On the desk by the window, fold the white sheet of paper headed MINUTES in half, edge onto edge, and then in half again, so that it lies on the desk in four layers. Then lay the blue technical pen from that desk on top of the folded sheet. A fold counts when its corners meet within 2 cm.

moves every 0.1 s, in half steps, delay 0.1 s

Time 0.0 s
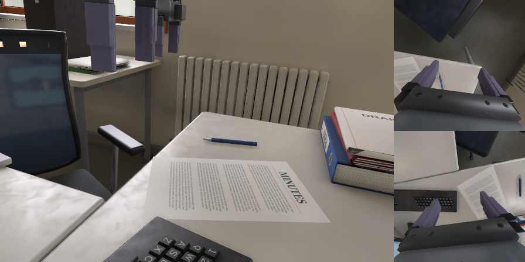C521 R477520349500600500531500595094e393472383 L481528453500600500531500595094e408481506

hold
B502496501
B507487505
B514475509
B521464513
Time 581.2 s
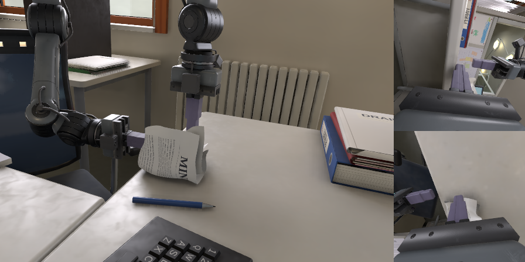C521 R500561400499600496595500470000e457455357 L482574407596500474499400500000e398515468

R484498505
R490500501
hold
R500500500
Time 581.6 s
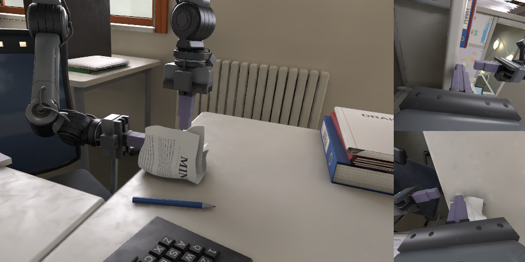C521 R497560401498600496595500470000e457455355 L482574407596500474499400500000e398515468

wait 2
R501502498 Le500494491
Re497494510 L500502500e503484477
Re495492513 Le504474463
R499500502e494492515 Le503470456
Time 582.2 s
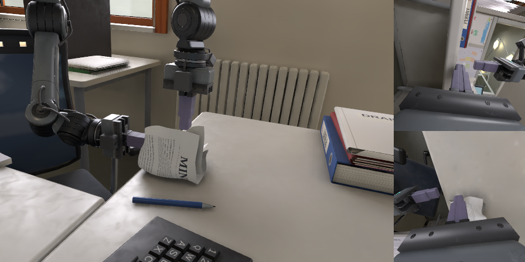C521 R497560400498600496595500470000e456454356 L482574407596499474499400500000e399513466

Re494492515 L500500500e505468453
Re493492512 Le507472458
R500500500 L500498500e505482473
Le503494490
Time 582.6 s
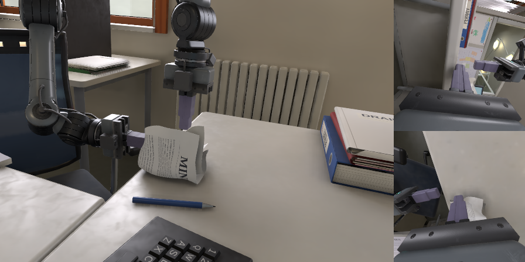C521 R497560401498600496595500470000e455452359 L482574407596499474499400500000e400507456

hold
hold
hold
hold
R500498500 Le497508514
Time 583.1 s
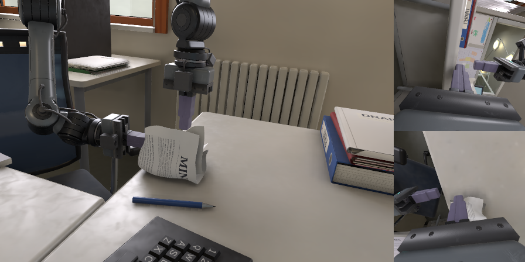C521 R497560401498600496595500470000e455452359 L482573407596499474499400500000e400506455

Re504504493 Le494520533
Re506508489 Le493530546
Re507510488 Le494534549
Re507510488 Le497532544
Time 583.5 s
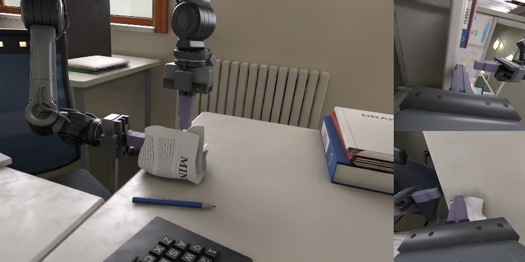C521 R497560401498600496595500470000e456453358 L482574407597500474500400500000e399510461

R501500498e505510491 Le499526531
Re503510495 L500500500
hold
hold
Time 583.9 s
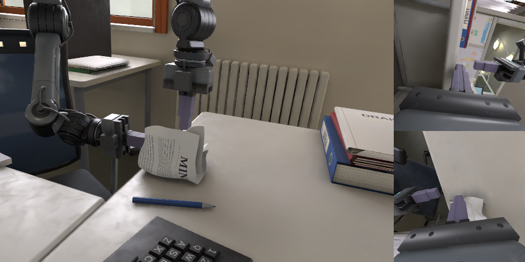C521 R497560401498600496595500470000e457455355 L482573407596500474500400500000e399515468

R505500496 L498500499500498500510
R511500492 L496500500
R518498487 L492500502
R521496486501500498500 L491500504500500500515
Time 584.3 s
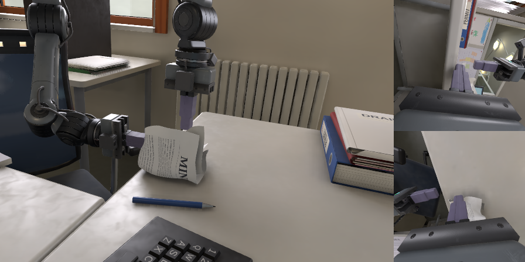C521 R498560400498600496595500469000e457455355 L482573407597500475500400500000e398515468

R525498484 L491500504
R527500480503498499500 L489500503499500502505
R528504481 L489500503
R526508485 L488500505500500500505
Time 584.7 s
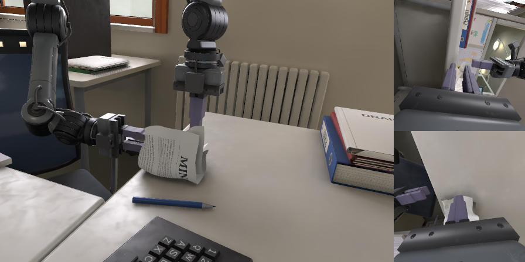C521 R504560396499600497595500470000e457454355 L480573408597500475500400500020e397515469

R522518489501500498500 L486500504
R516524491 L487500502500500500505
R511530492503498499500 L489500503
R509532496 L491500504500500500505
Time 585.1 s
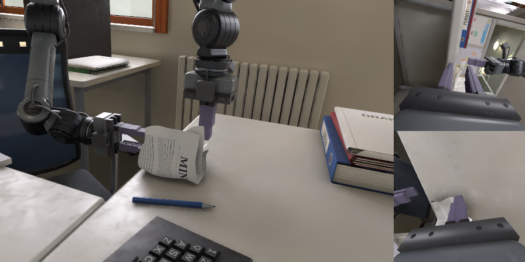C521 R509563393500600498595500470000e456457359 L477573409597500475500400500030e395515470

R504532497501500498500 L492500502
R502532501502500496500 L495500502
R501532498
R501530498501498498500
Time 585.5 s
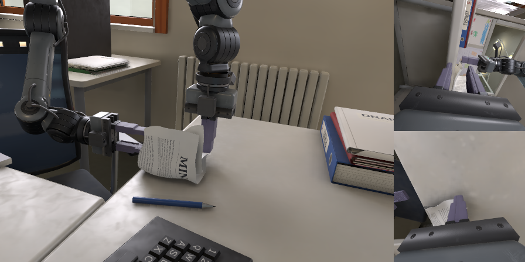C521 R510570393501600499596499471000e453462363 L475573409597500475500400500035e394515471

R500522500
R502516501
hold
R500506500
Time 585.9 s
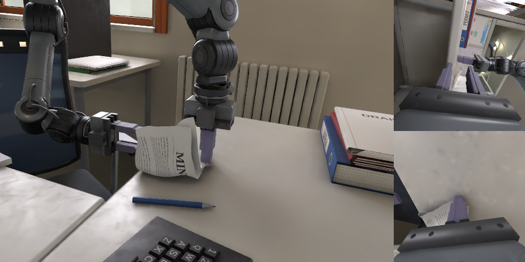C521 R510575392501600500596499472000e451466369 L475573409597500475500400500035e394515471

hold
hold
hold
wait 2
L498496495499500502496
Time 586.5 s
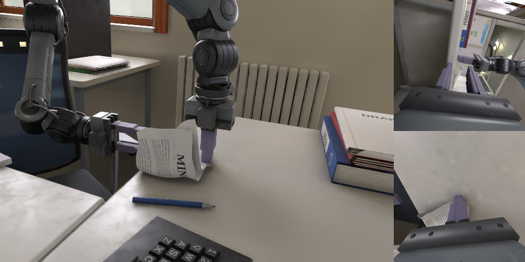C521 R510575392501600500596499472000e450466369 L475573409597500475500400500035e394515471

L501492489501502503491
L504490484502502505500
L508488481502502505488
L510486478502502505500
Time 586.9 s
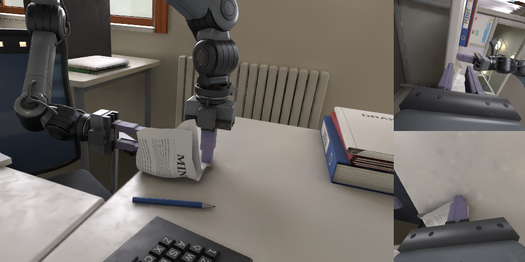C521 R510575392501600500596499472000e450466370 L476572407596503474503400499024e395515473

L513486475502502508500
L520488476502502508500
L524492481502504508500
L525498484502504508500
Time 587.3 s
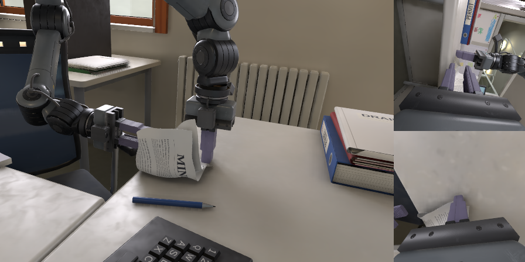C521 R510575392501600500596499472000e450466370 L480569402596509472509400498023e397515475

L527500487502502508500
L527502487502502508500
L525502491501502507500
L519504494502502505500
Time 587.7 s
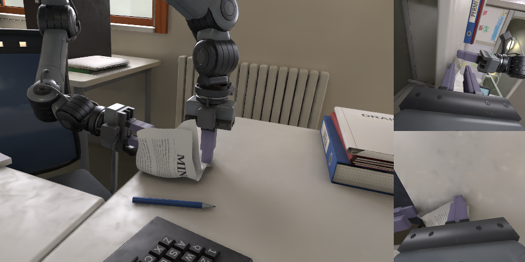C521 R510575392501600500596499472000e450466370 L486569399594515471515401496023e401515476

L514504496
L505502498
hold
hold
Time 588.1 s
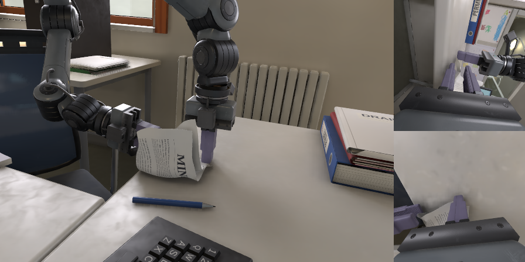C521 R510575392501600500596499472000e450466370 L488569398594517470516401495023e403515476

L500500500
hold
L501500498
L504500497
L505500496499500502497
hold
L500500500500500500500
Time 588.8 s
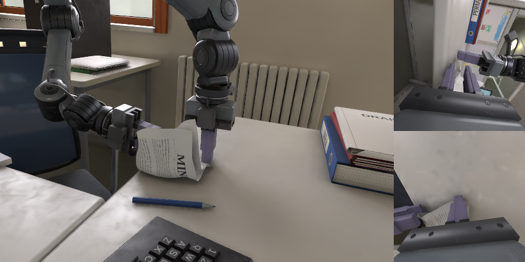C521 R510575392501600500596499472000e450466370 L489570397594517470517402495023e404515476

L499500502500500500497
hold
L500500500500500500497
hold
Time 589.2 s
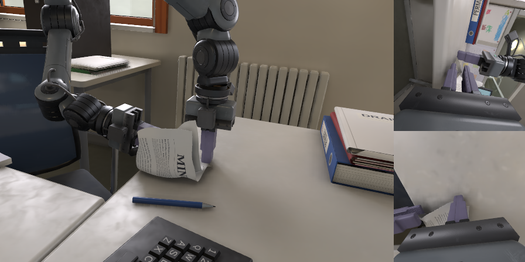C521 R510575392501600500596499472000e450466370 L489569397594518470517402495017e404515476

L500500500500500500497
hold
L498500499500500500497
hold
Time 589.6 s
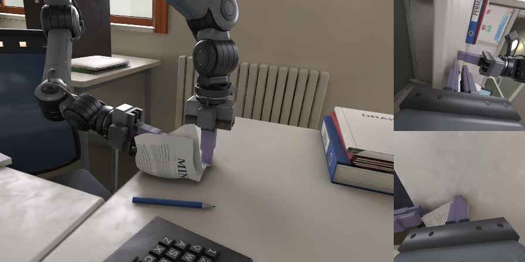C521 R510575392501600500596499472000e450466370 L489569397594518470517402495012e404515476

L498500499500500500497
hold
hold
hold
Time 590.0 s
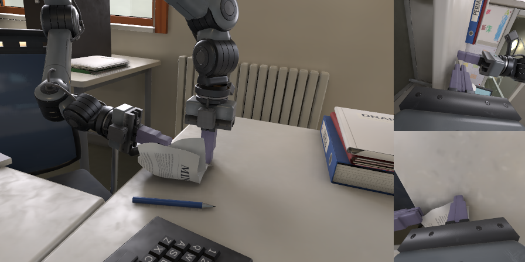C521 R510575392501600500596499472000e450466370 L489569397594518470517402495002e404515476

hold
hold
hold
hold
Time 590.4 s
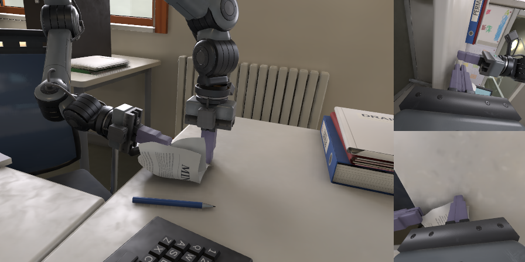C521 R510575392501600500596499472000e450466370 L489569397594518470517402495002e404515475

hold
hold
hold
L497500501
L495500502
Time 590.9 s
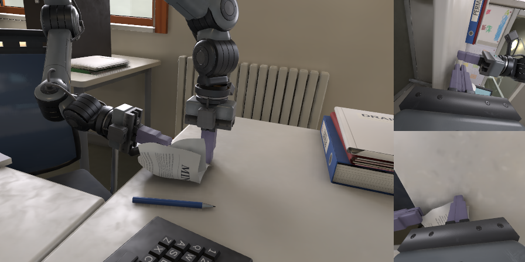C521 R510575392501600500596499472000e450466370 L489569397594518470517402495002e404515475

L492502502
L490502501
L487500502
L486500501
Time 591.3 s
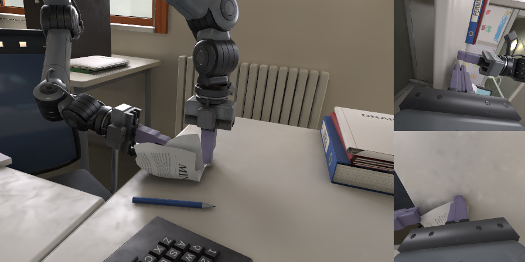C521 R510575392501600500596499472000e450466370 L488569398594518470517402495002e403515476

L487502502
R500504500501500498500 L488502501
hold
R501506498 L491500500
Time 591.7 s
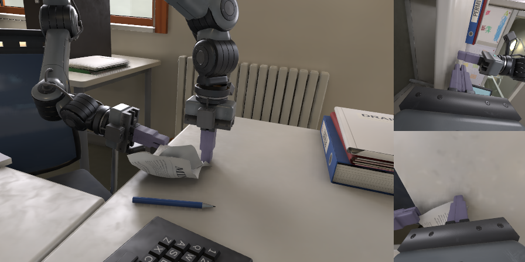C521 R510575393501600500596499472000e450466369 L487570398594518471517402495002e402515476

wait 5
L491500500
hold
L488500501
hold
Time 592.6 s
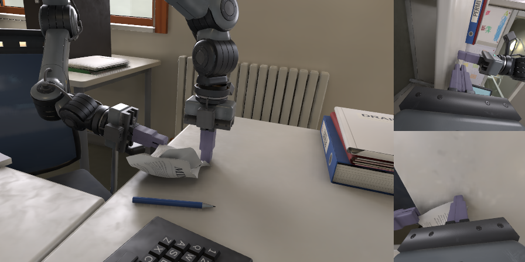C521 R510575393501600500596499472000e450466369 L487569398594518471517402495002e402515476

R501506498501500498500 L488500501
L488500501
L488500501
L488500501
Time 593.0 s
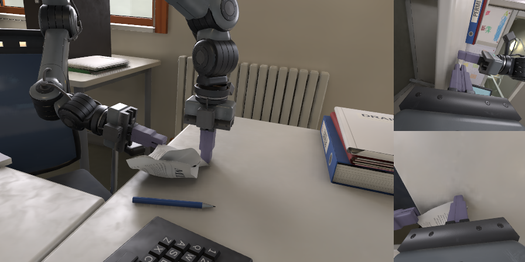C521 R510575393500600500596500472000e450466369 L486569398594518471517402495002e402515476

hold
L490500501
hold
hold
hold
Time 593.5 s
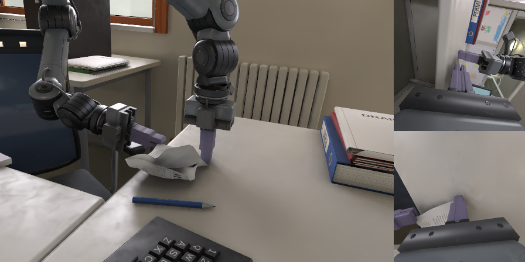C521 R510575393501600500596500472000e450466369 L486569398594518471517402495002e401515477

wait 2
L496502498
L499502497501502503500
L505504496502502505500
L512506495502502505500
L517506493502500505500
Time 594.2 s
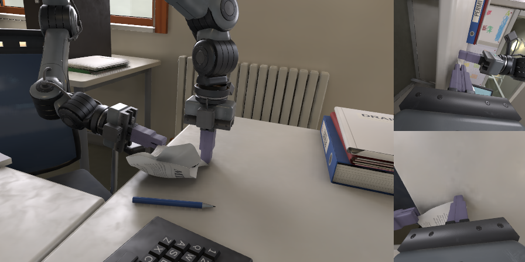C521 R510575393501600500596499472000e450466369 L486570398593520470519402495002e402515477

L518506496502500505500
L514504496503500504500
L510504499503500504500
L505502498
